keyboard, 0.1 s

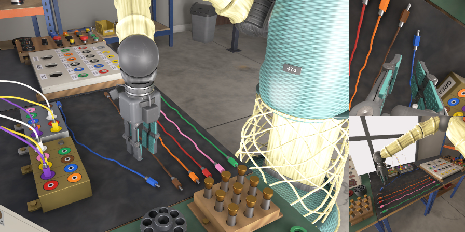R -78 448 612, -2 100 0, -77 -1 -64, 31. Base. Camera 531, 0 51 86, 100 0 0

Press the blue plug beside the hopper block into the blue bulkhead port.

> a11 r1 w21 i1 j1
